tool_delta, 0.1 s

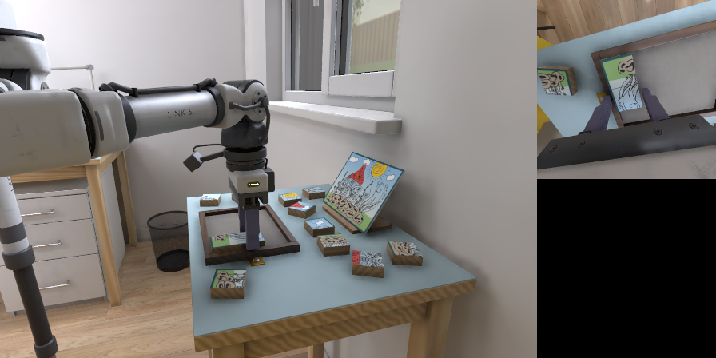R -38 243 496, 1 100 0, -26 0 97, 54. Base. Camera 1013, 0 28 96, 100 2 0

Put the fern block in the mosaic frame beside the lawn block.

R500500499500501500506
